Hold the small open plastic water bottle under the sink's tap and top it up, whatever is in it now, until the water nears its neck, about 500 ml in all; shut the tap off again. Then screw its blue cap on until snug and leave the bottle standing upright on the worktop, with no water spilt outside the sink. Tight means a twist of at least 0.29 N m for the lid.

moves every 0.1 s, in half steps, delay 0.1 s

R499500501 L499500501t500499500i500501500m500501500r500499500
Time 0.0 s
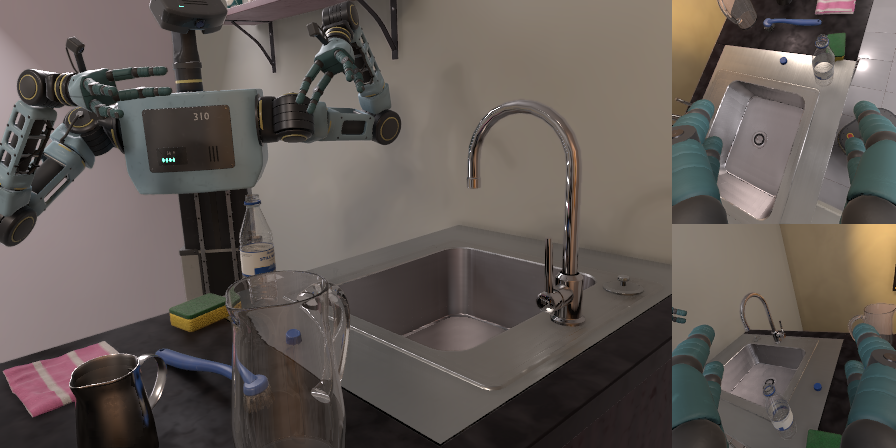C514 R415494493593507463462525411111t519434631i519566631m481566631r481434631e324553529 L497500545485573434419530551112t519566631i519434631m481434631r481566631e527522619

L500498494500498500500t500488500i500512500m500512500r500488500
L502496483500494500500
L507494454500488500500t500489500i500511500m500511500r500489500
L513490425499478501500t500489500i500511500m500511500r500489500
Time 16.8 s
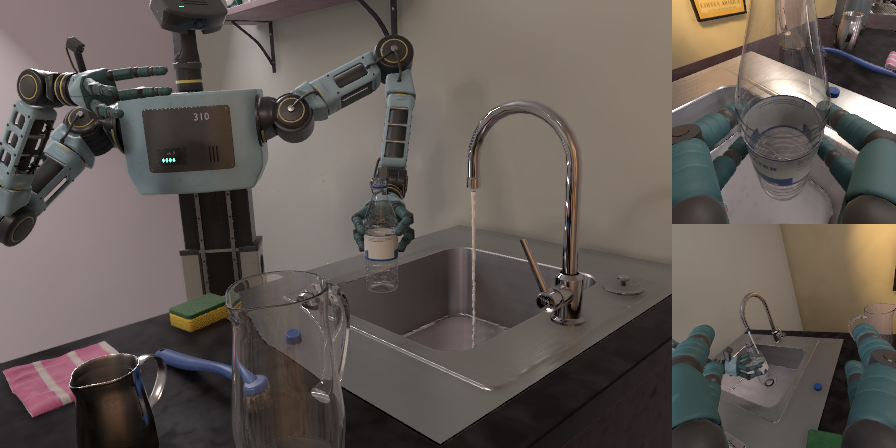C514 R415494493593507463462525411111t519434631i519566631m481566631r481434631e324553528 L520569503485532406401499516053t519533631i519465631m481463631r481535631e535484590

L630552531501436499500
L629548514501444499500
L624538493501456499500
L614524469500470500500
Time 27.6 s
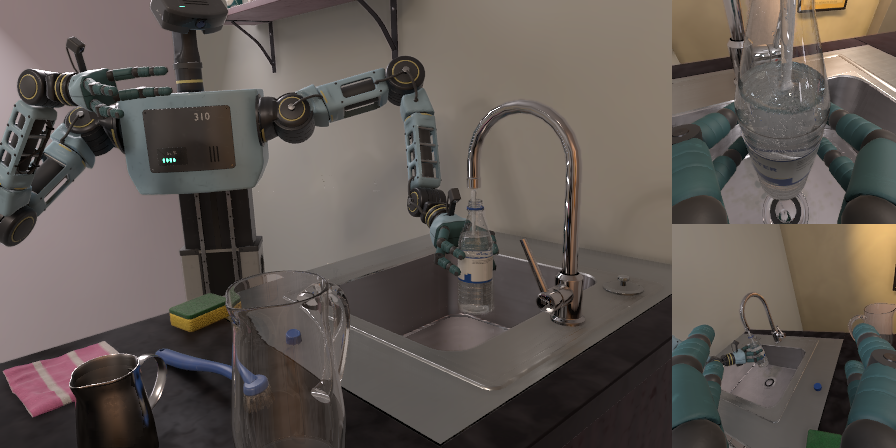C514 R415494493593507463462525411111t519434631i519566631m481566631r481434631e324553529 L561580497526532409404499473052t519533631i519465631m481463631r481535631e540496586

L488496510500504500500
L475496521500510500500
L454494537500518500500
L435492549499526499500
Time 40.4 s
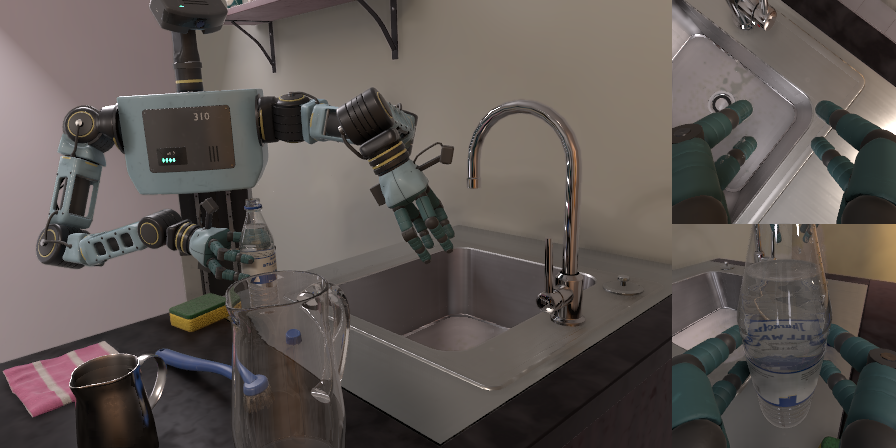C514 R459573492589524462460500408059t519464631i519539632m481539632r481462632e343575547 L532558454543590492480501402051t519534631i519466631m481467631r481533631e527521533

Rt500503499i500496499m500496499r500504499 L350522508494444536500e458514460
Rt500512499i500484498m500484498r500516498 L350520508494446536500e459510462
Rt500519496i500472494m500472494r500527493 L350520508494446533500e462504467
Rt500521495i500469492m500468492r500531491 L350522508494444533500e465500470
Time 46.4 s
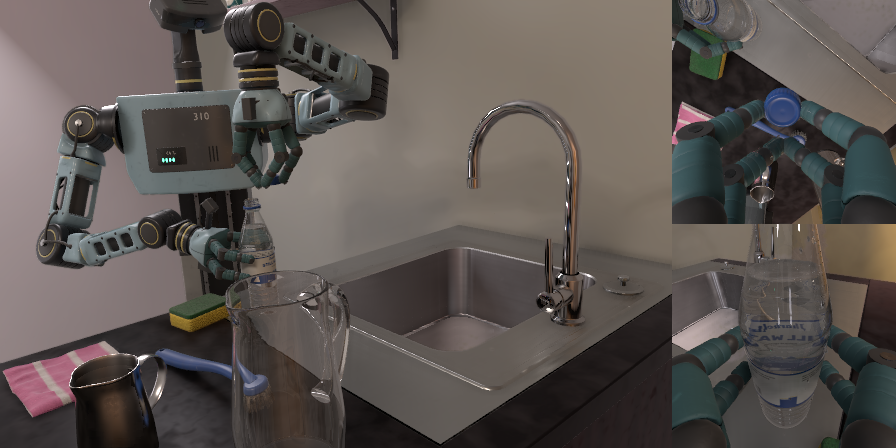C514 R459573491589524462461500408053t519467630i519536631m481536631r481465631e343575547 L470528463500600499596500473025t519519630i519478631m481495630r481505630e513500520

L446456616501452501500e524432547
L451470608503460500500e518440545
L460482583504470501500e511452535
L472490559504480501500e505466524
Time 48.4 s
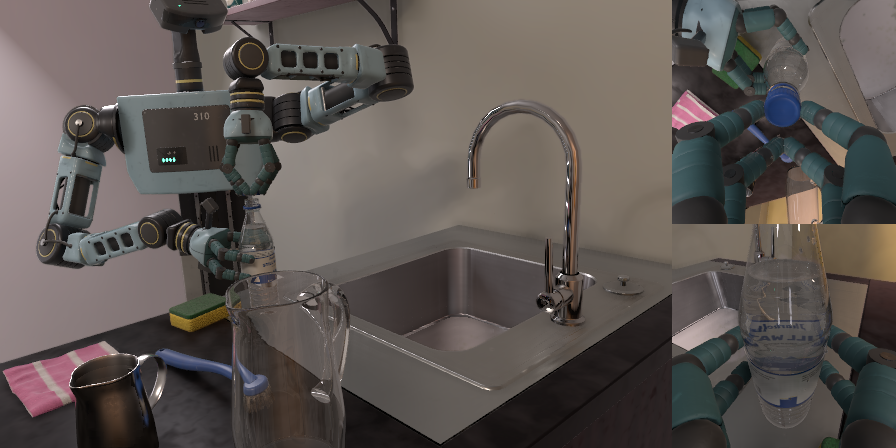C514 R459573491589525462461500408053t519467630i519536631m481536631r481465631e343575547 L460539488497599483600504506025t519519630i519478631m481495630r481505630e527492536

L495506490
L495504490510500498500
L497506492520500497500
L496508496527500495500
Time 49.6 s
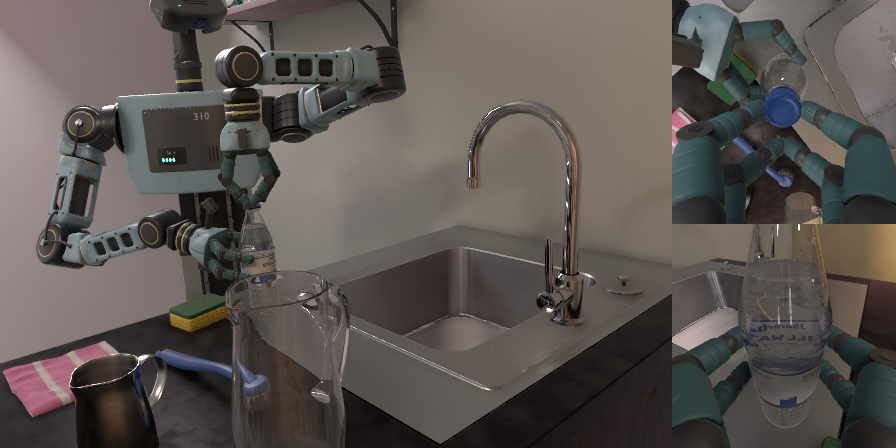C514 R459573491589525462460500408053t519467630i519536631m481536631r481465631e343575547 L460542486500600500600500506024t519519630i519478631m481495630r481505630e522493531

hold
L489500503500546500500t500478490i500536480m500531477r500469477e493494496
L482500505500594500500t500471485i500544471m500538467r500462467
L478500506499630499500i500545470m500539466r500461466
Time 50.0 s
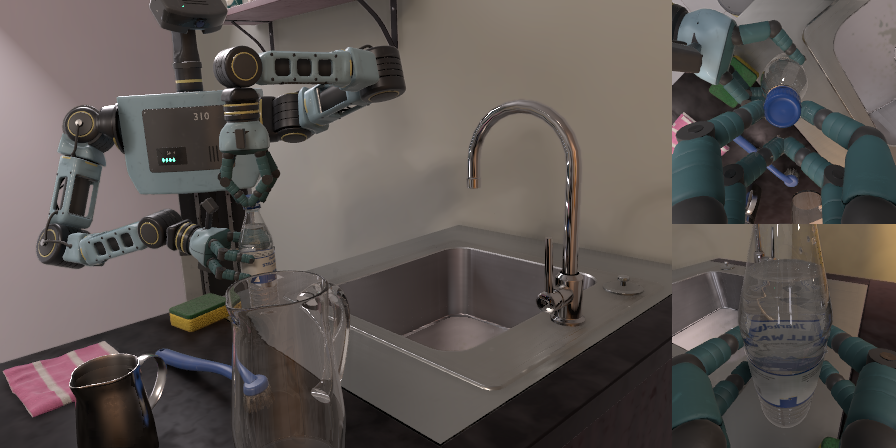C514 R459573491589524462460500408053t519467630i519536631m481536631r481465631e343575547 L459542486500600500600500494024t519519630i519479630m481495630r481505630e522492530

L476500511499642499500i500545469r500461465
L478500515500646500500t500471485
L479500519500648500500m500538465
L484500523500648500500
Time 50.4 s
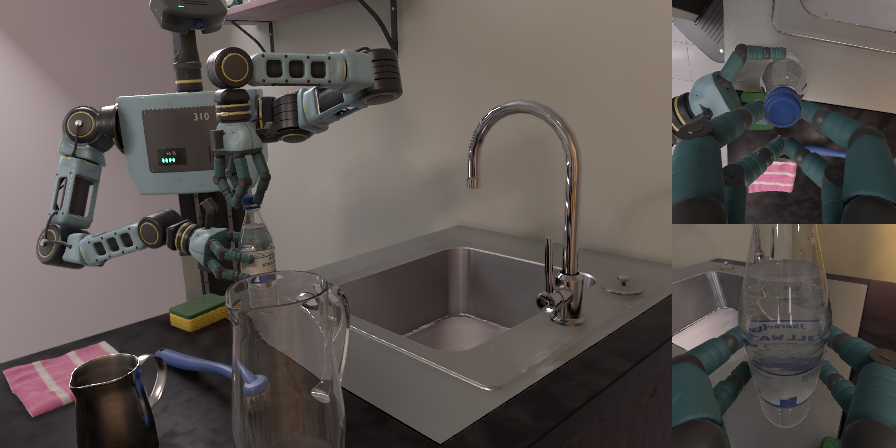C514 R459573491589524462460500408053t519467630i519536631m481536631r481465631e343575547 L456542488500600500566500425024t519519630i519479630m481496630r481505630e520493529

L488500524500648500500e501508499
L495500526500648500500
L498500526500648500500
L504500525500648500500
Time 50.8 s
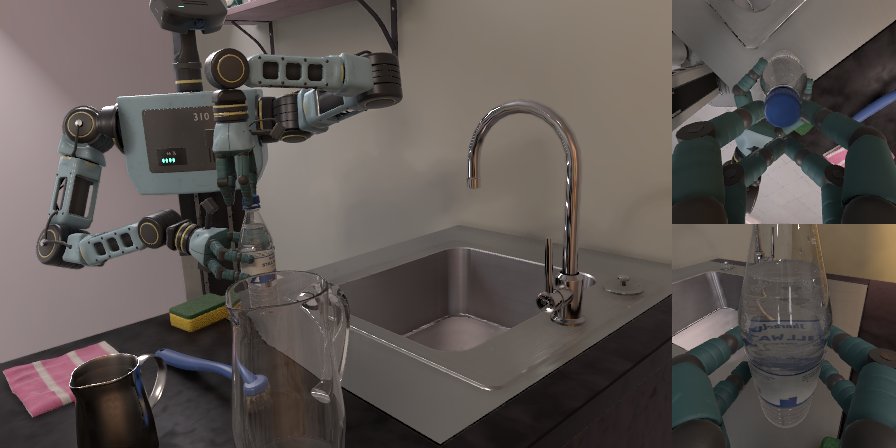C514 R459573491589524462460500408053t519467630i519536631m481536631r481465631e343575547 L454542491500600500498500400024t519519630i519479630m481496630r481505630e520495528

L508500524500648500500
L513500521500650500500
L516500518500650500500e517514514
L520500513500648500500e515510514
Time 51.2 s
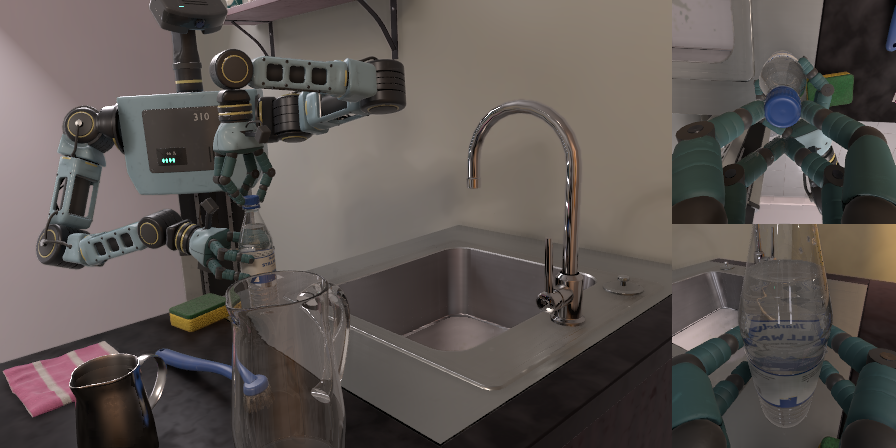C514 R459573491589524462460500408053t519467630i519536631m481536631r481465631e343575547 L456542495500600500424500435024t519519630i519479630m481496630r481505630e523498529

L520500511500648500500
L520500505500648500500
L520500499500650500500
L520500494500650500500
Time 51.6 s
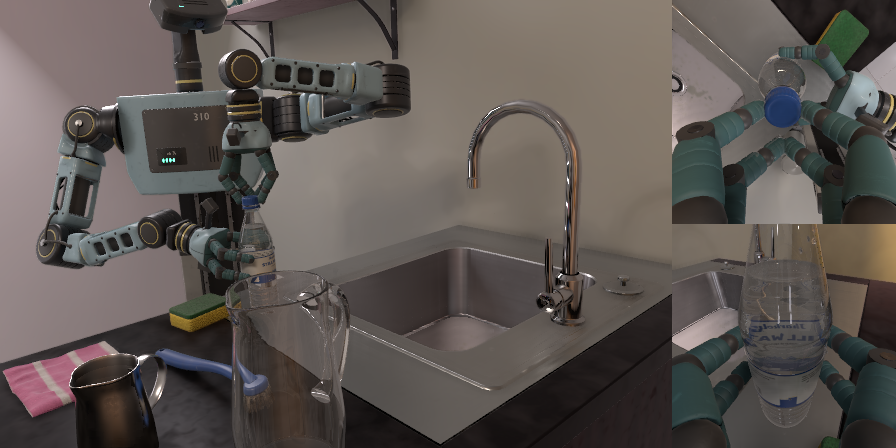C514 R459573492589524462460500408053t519467630i519536631m481536631r481465631e343575547 L460543496500600500403500523024t519519630i519479630m481496630r481505630e525501531

L518500490501648501500e506510505
L515500487501648501500
L512500484500640500500
L507500487500602500500
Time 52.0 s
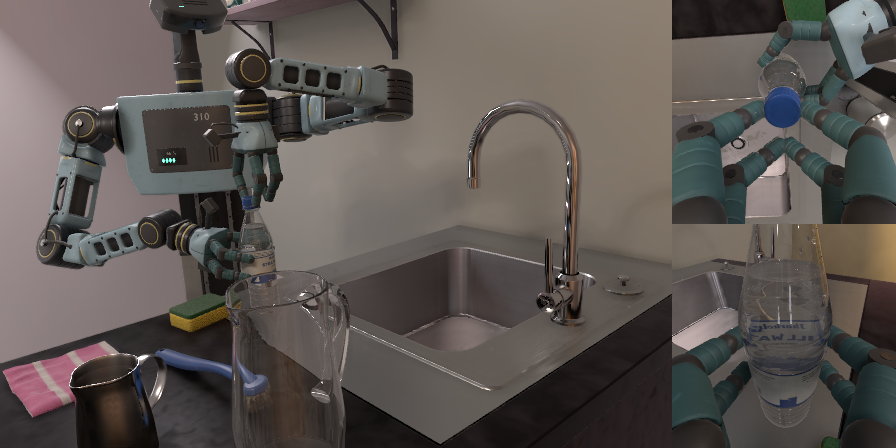C514 R459573492589524462460500408053t519467630i519536631m481536631r481465631e343575547 L463543494500600500452500588024t519519630i519479630m481496630r481505630e527503533

L503500494500558500500
hold
hold
hold
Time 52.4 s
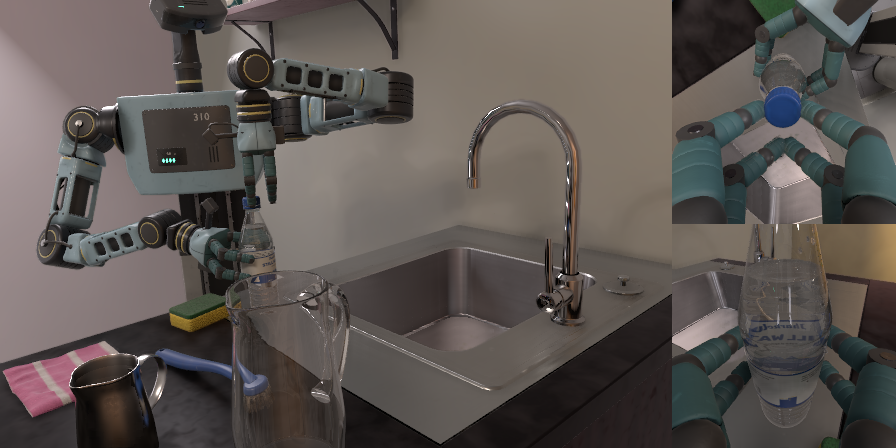C514 R459573491589525462460500408053t519467630i519536631m481536631r481465631e344575547 L464543492500600500485500599024t519519630i519479630m481496630r481505630e527504533

hold
L497500500500512500500
L499500499500524500500
L497498497501534499500
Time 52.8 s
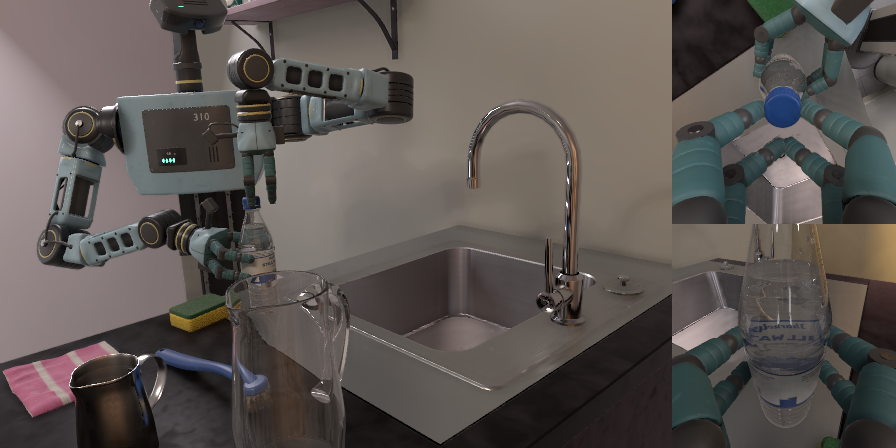C514 R459573491589525462460500408053t519467630i519536631m481536631r481465631e344575547 L464543492500600499488500599024t519519630i519479630m481496630r481505630e527504533

L497498497501538499500
L498500496500538500500
L498500496500538500500
L498500496500540500500
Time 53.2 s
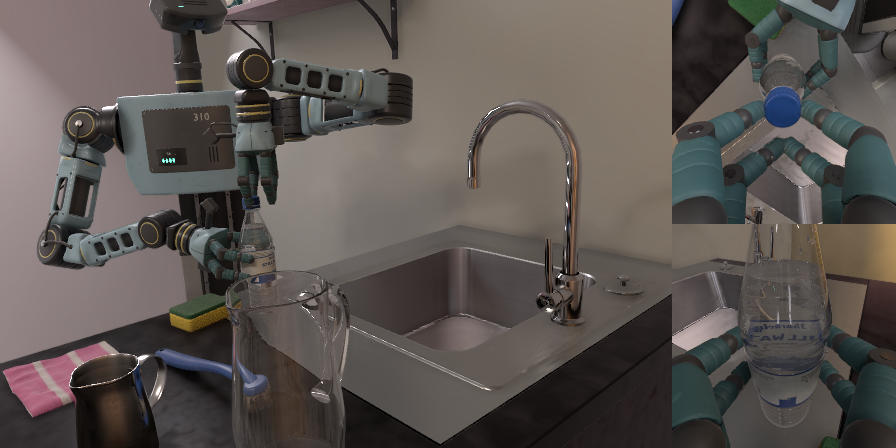C514 R459573491589525461460500408053t519467630i519536631m481536631r481465631e344575547 L464543491500600500508500600023t520519630i519479630m481496630r481505630e526505532

R497498503500498500500 L497498497500538500500
L496498499500528500500
R499498501500500500500 L497498503500498500500
Li501545469
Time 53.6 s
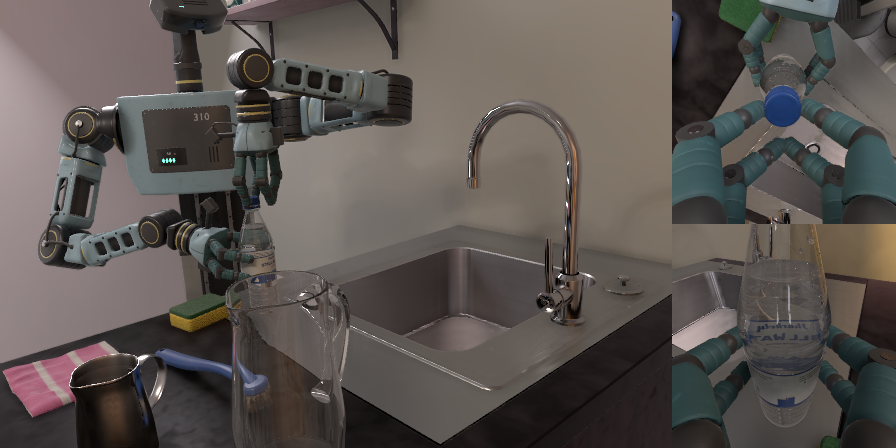C514 R459573491589525461459500409052t519466630i519535631m481536631r481465631e344575548 L464543490500600500525500597024t521519630i519479630m481496630r481505630e526505531

Li501545469
L497498503500500500500t497471486i501545469
Li502545468
L497498503500502500500t499475488i502540475m500534472r500465472
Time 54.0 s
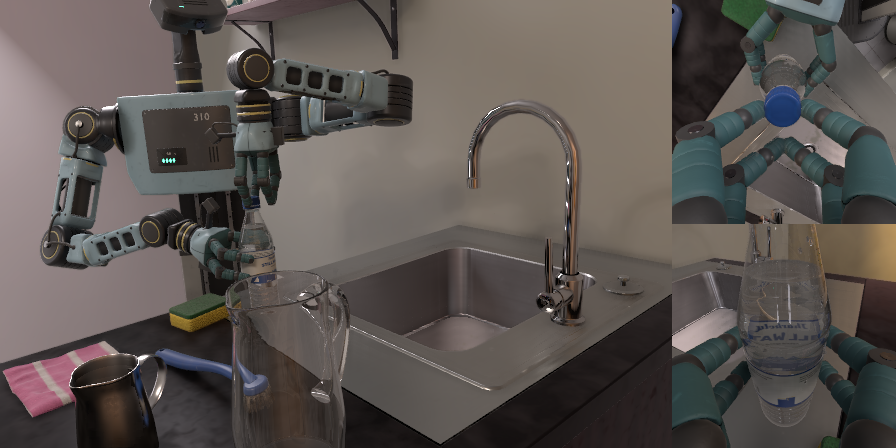C514 R459573491588525460458500409052t519466630i519535631m481536631r481465631e345576549 L464543491500600499519501598024t520519630i519479630m481496630r481505630e526505532

Lt500489496i501519493m500516491r500483491
Lt501501500i500499500m500499500r500501500
Lt500503500i500497500m500497500r500503500
Lt500504500i500496500m500496500r500505500
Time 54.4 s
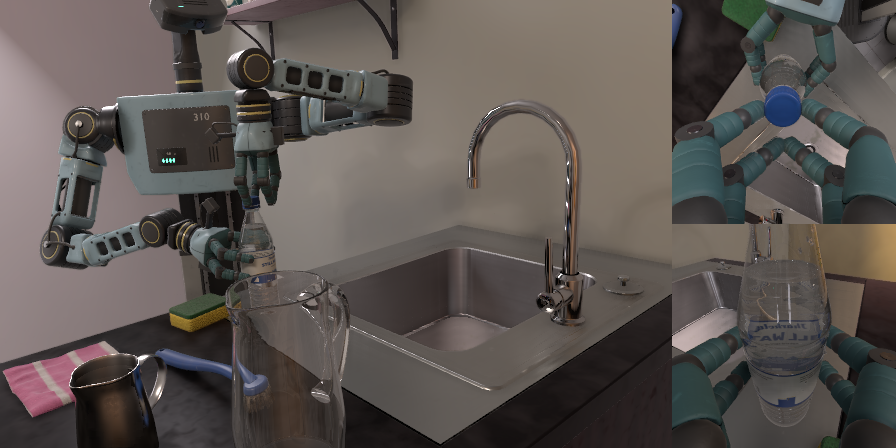C514 R459573491588525460459500409052t519466630i519535631m481536631r481465631e344576548 L464543491500600499519501598026t520520630i519478630m481495630r481506630e526505532

Lt499513500i500487500m500479500r500521500
Lt499514501i500486501m500478501r500521501
Lt499507501i500492501
Lt499499500i500501500r500509500
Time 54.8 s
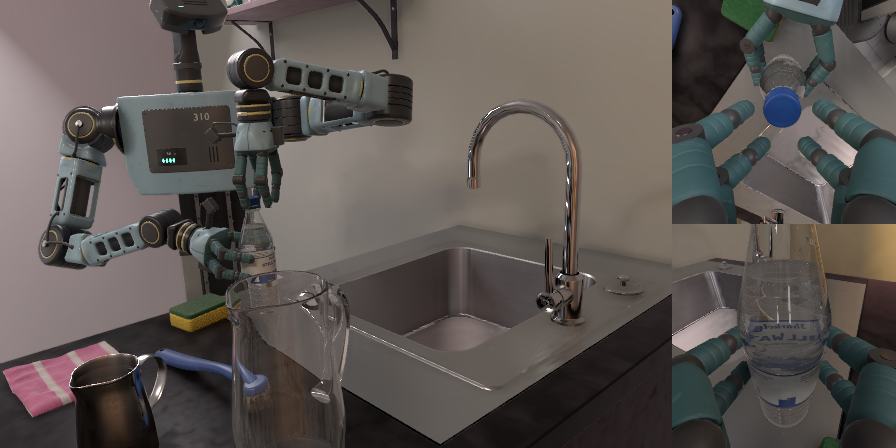C514 R459573491589525461460500409052t519466630i519535631m481536631r481465631e344575548 L464543491500600500520500598051t520533631i519466631m481477631r481524631e526505532

Lt499496500i500505500
Rt500516497i500475494m500474494r500525495 Lt499502500i500500499m500493500r500507500
Rt500507500i500489499m500489499r500511499 Lt500507500i500495500m500491500r500509500
Rt500499500i500501500m500501500r500499500 Li500494500
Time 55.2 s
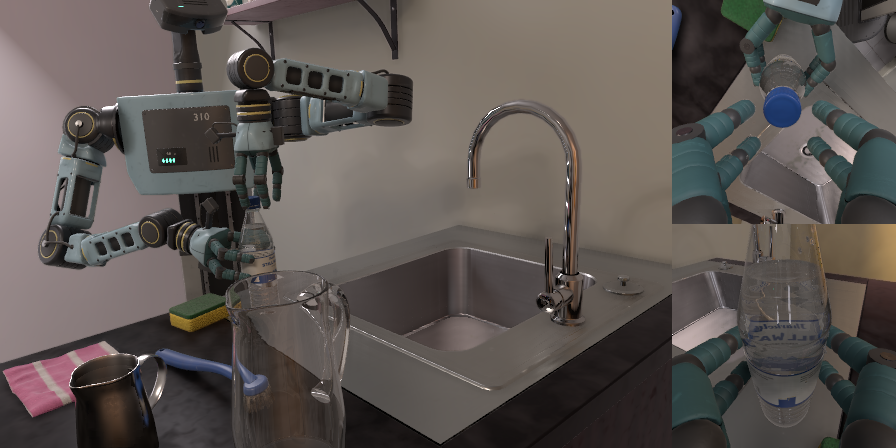C514 R459573491589525461460500409053t519466630i519535631m481536631r481464631e344575548 L464543491500600500520500598048t519532631i519468631m481469631r481531631e526505532

Rt500497500i500503500m500503500r500497500
Rt500496500i500504500m500504500r500496500 Lt500502500m500497500
Rt500486500i500513500m500514500r500487500
Rt500481500i500519500m500518500r500483500
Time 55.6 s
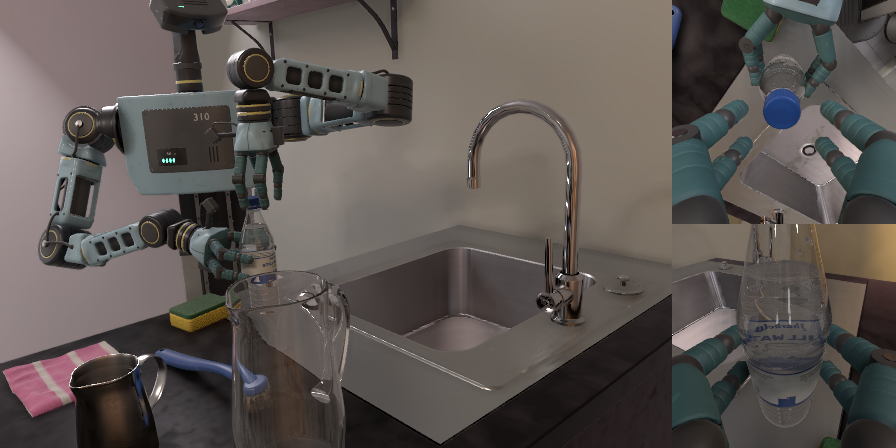C514 R459573491589525461460500409061t519462631i519539631m481540631r481460631e344575548 L464543491500600500520500598059t519538631i519463631m481463631r481537631e526505532

R497500503t500486500i500514500m500512500r500487500
Rt500494500i500507500r500494500 L499500501
Ri500501500
R497498503t500501500i500499500
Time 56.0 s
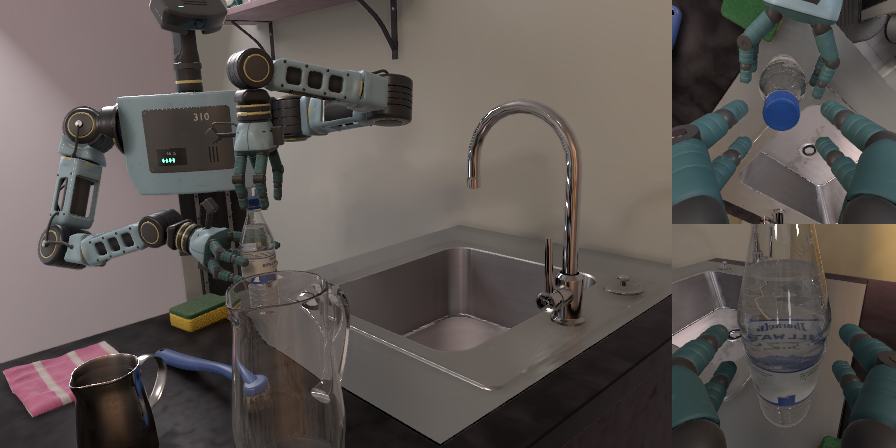C514 R459573491589525461460500409091t519446631i519554631m481553631r481447631e344575548 L464543491500600500520500598059t519538631i519463631m481462631r481537631e526505532

R489494506 L497492503
R478490512 L497482503
R457480520 L497462503
R437472529 L497442503
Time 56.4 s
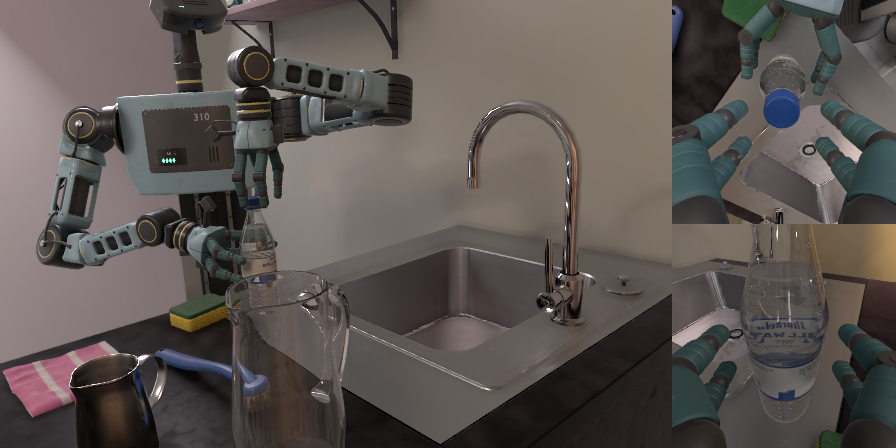C514 R457572492589525461460500409090t519447631i519553631m481553631r481447631e343575548 L464541491499600500520501598059t519538631i519463631m481462631r481537631e526505531

R423466535 L497428503
R418462538 L497424503e486454498
R428466533 L497434503e489450503
R444474527 L497450503e490456505
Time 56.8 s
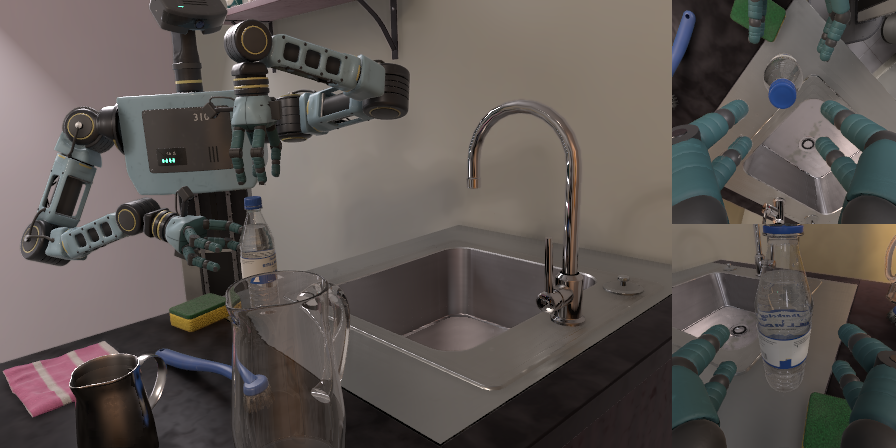C514 R445567497589525461459500409090t519447631i519553631m481553631r481447631e332574552 L464530491499600500520501598059t519538631i519463631m481462631r481537631e525501531

R467484518 L499470501
R483492509
L501494501
hold
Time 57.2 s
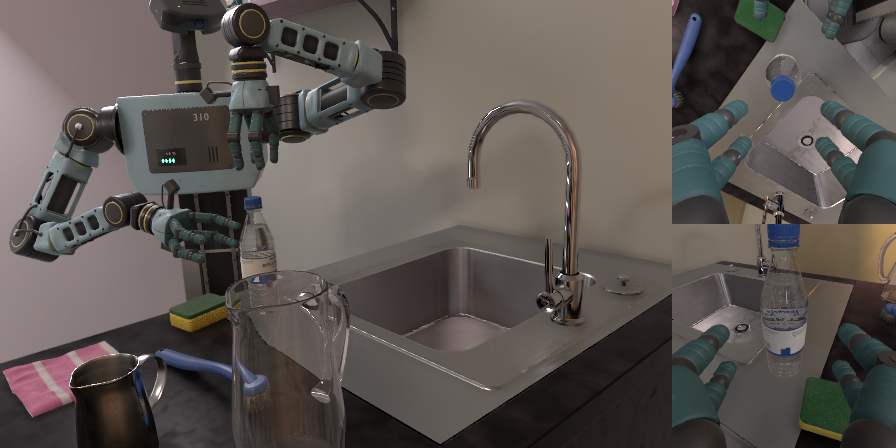C514 R440565500589525461460500409090t519447631i519553631m481553631r481447631e325571554 L464525491500600500520500598059t519538631i519463631m481462631r481537631e524495532

hold
hold
hold
hold
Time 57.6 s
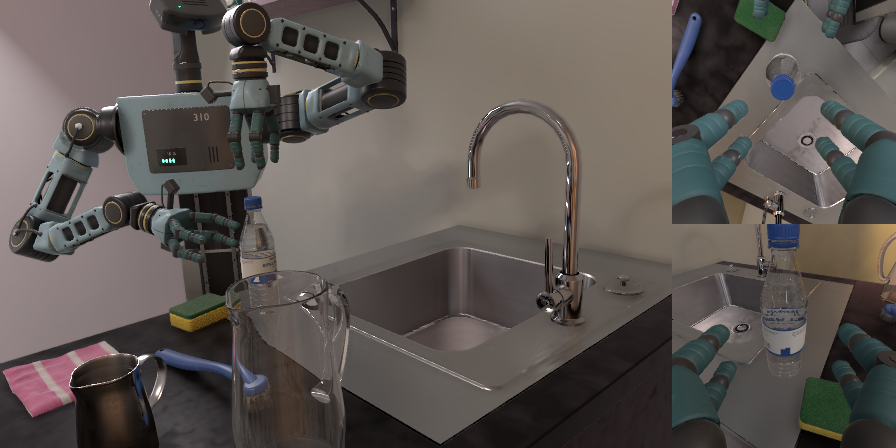C514 R440564500589525461460500409090t519447631i519553631m481553631r481447631e325571555 L464525491500600500520500598059t519538631i519463631m481462631r481537631e524495532

hold
hold
hold
hold
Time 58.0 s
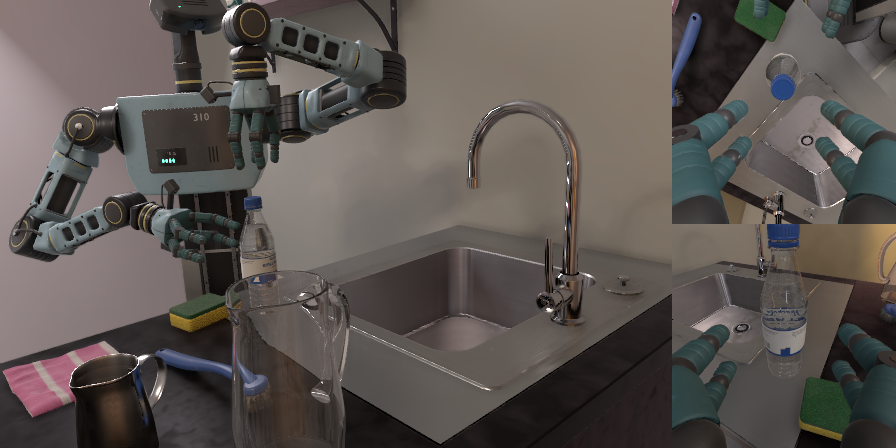C514 R440564500589525461460500409090t519447631i519553631m481553631r481447631e325571555 L464525491500600500520500598059t519538631i519463631m481462631r481537631e524495532

hold
hold
hold
hold
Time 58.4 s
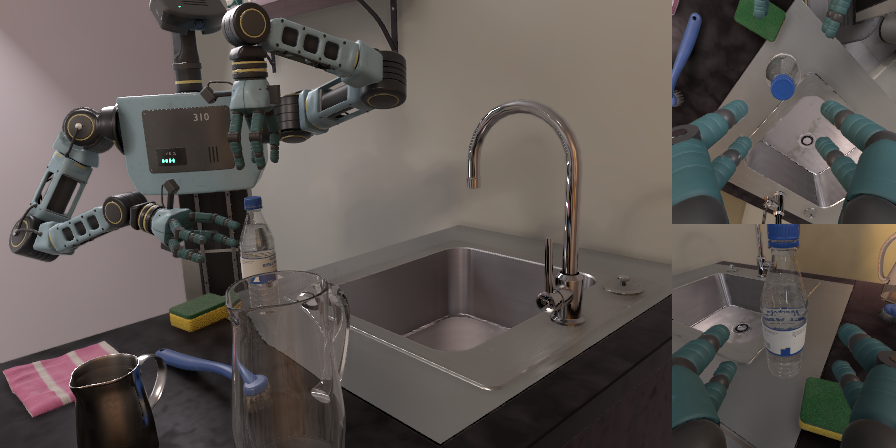C514 R440564500589525461460500409090t519447631i519553631m481553631r481447631e325571554 L464525491500600500520500598059t519538631i519463631m481462631r481537631e524495532

hold
hold
hold
hold
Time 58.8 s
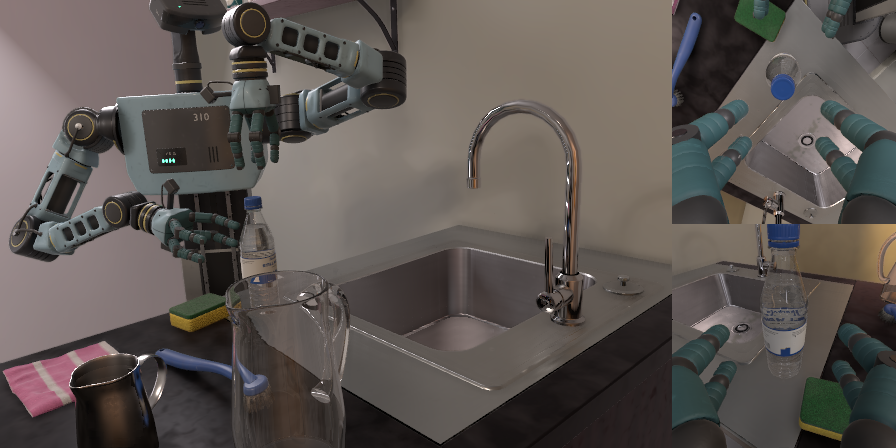C514 R440564500589525461460500409090t519447631i519553631m481553631r481447631e325571554 L464525491500600500520500598059t519538631i519463631m481462631r481537631e524495532

done
